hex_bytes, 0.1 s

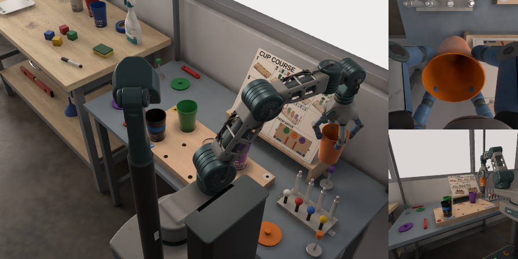R 479 968 1023, 6 100 2, 5 -2 100, 81, tips 0 -49 157, 50 0 157, 0 51 157, -51 0 158. Base. Camera 1226, 0 68 74, 100 0 0

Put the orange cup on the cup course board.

91E8567D6800800800954800800800800800800800800800800800800800800800
